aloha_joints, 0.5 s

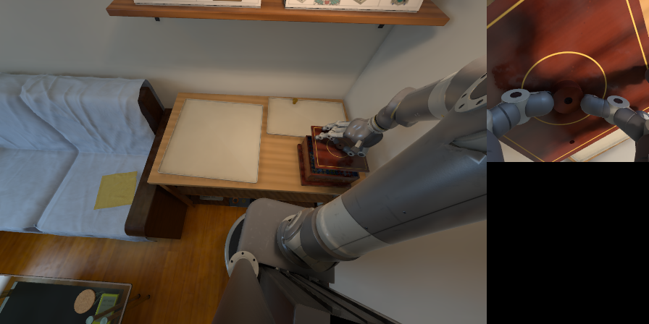R joints 28 8 2 125 3 51 -114, 470 -140 195, 16 14 -98, 43 88 20, 28, tips 0 -27 158, 30 95 176, 0 24 160, -30 94 176. Torso joints 699. Base. Camera 1 172 787, 44 11 -89, 24 -97 0
[0.481, 0.136, 0.030, 2.179, 0.046, 0.891, -1.997, 0.18, 0.000, -0.027, 0.158, 0.030, 0.095, 0.176, 0.000, 0.024, 0.160, -0.030, 0.094, 0.176, 0.699, 0.000, 0.000, 0.000]

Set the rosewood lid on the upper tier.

[0.484, 0.142, 0.028, 2.184, 0.048, 0.887, -2.001, 0.09, 0.000, -0.014, 0.150, 0.030, 0.095, 0.177, 0.000, 0.003, 0.149, -0.030, 0.094, 0.176, 0.699, 0.000, 0.000, 0.000]
